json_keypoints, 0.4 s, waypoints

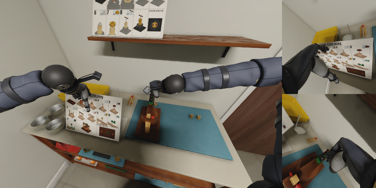R 549 -146 290, 22 3 -97, 96 16 22, 0, tips 21 44 80, 18 45 124, 6 44 74, -10 41 66, -22 39 60. L 521 200 317, 0 0 -100, -96 -26 0, 96, tips 15 13 123, 24 -106 124, 6 -106 125, -10 -40 66, -21 -39 59. Base. Camera 135 -13 648, 77 -12 -63, -15 -99 0
{"right": {"points": [522.3, -149.6, 407.1, 539.3, -147.9, 287.9, 558.5, -144.8, 292.4], "thumb": [21.2, 43.7, 80.3], "index": [17.9, 45.2, 123.5], "middle": [6.0, 43.7, 74.1], "ring": [-9.9, 40.5, 66.0], "little": [-22.4, 38.8, 59.6]}, "left": {"points": [520.7, 201.0, 436.7, 464.8, 185.1, 316.8, 576.7, 215.8, 316.6], "thumb": [14.8, 12.7, 122.8], "index": [23.9, -106.1, 124.0], "middle": [6.5, -106.2, 125.3], "ring": [-9.9, -40.2, 66.0], "little": [-21.4, -38.7, 59.4]}, "base": [0.0, 0.0, 0.000]}

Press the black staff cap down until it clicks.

{"right": {"points": [522.3, -149.6, 418.5, 539.2, -147.9, 299.3, 558.4, -144.7, 303.7], "thumb": [21.3, 44.3, 80.3], "index": [17.7, 46.6, 123.7], "middle": [5.7, 43.6, 74.5], "ring": [-10.3, 39.8, 66.7], "little": [-22.3, 38.8, 59.5]}, "left": {"points": [521.0, 200.9, 436.1, 465.0, 185.1, 316.2, 576.9, 215.8, 316.0], "thumb": [14.9, 12.6, 122.8], "index": [23.8, -105.4, 123.9], "middle": [6.4, -106.4, 125.3], "ring": [-9.8, -40.4, 66.5], "little": [-21.2, -38.6, 59.3]}}
